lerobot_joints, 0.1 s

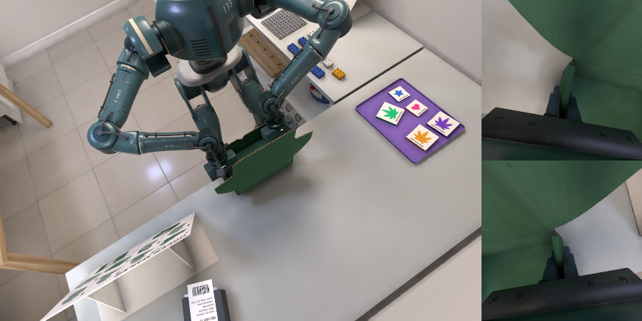R joints 77 51 -98 114 49 -68 73, 483 -203 844, 43 -1 -90, -1 -100 0, 9. L joints 96 14 -121 103 60 -62 102, 474 27 838, 43 -1 -90, -1 -100 1, 9. Torso joints 381. Base. Camera 875 -247 1765, -44 11 -89, 51 85 -14
{"right_j1.pos": 76.7, "right_j2.pos": 51.2, "right_j3.pos": -98.1, "right_j4.pos": 113.9, "right_j5.pos": 49.2, "right_j6.pos": -67.7, "right_j7.pos": 73.4, "right_grip.pos": 8, "left_j1.pos": 95.7, "left_j2.pos": 13.9, "left_j3.pos": -121.0, "left_j4.pos": 102.8, "left_j5.pos": 60.1, "left_j6.pos": -61.6, "left_j7.pos": 101.5, "left_grip.pos": 8, "t1.pos": 381.2, "forward.pos": 0.0, "left.pos": 0.0, "turn_left.pos": 0.0}

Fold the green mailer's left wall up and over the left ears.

{"right_j1.pos": 76.0, "right_j2.pos": 51.0, "right_j3.pos": -98.3, "right_j4.pos": 112.9, "right_j5.pos": 49.2, "right_j6.pos": -67.1, "right_j7.pos": 72.8, "right_grip.pos": 7, "left_j1.pos": 94.7, "left_j2.pos": 13.7, "left_j3.pos": -121.4, "left_j4.pos": 101.4, "left_j5.pos": 60.3, "left_j6.pos": -61.2, "left_j7.pos": 101.1, "left_grip.pos": 7, "t1.pos": 380.9, "forward.pos": 0.0, "left.pos": 0.0, "turn_left.pos": 0.0}
